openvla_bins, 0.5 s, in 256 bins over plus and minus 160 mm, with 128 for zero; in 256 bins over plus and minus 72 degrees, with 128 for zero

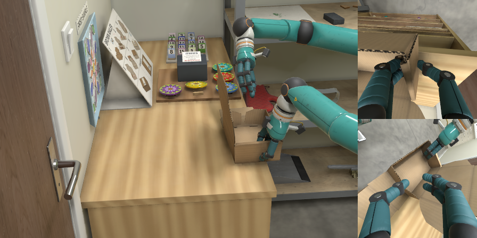R 230 -94 1537, 4 94 -34, -45 -28 -85, 27, tips 0 -26 146, 12 18 147, -12 19 147. L 246 108 1391, -27 79 56, 1 58 -81, 4, tips 0 7 144, 12 -15 145, -12 -14 145. Base. Camera 801, -4 -88 -48

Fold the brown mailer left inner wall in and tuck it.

128 128 128 128 128 128 20 128 134 128 128 122 128 128 122 128 128 128 128 128 128 128 0 128 128 128 128 128 128 128 128 128 128 128 128
